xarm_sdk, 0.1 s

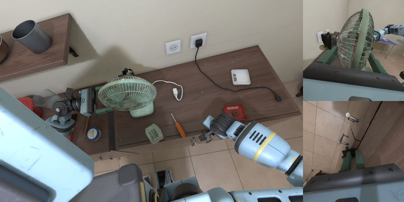R 256 -474 17, 9 -2 -100, 86 51 7, 14. L 476 -63 279, -11 -99 -7, -99 11 -2, 94. Base. Camera 168 -262 786, 42 5 -91, -26 -95 -18
right.set_servo_cartesian([255.8, -474.2, 16.6, 175.9, 3.8, 120.6])
right.set_gripper_position(106)
left.set_servo_cartesian([475.6, -62.9, 279.3, -159.7, -85.9, -116.7])
left.set_gripper_position(725)
base.move(0.0, 0.0, 0.0)

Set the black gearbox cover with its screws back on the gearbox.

right.set_servo_cartesian([256.7, -474.5, 33.6, 175.9, 3.7, 120.5])
right.set_gripper_position(71)
left.set_servo_cartesian([476.0, -63.4, 279.3, -159.8, -85.9, -116.4])
left.set_gripper_position(724)
base.move(0.1, 0.1, 0.0)
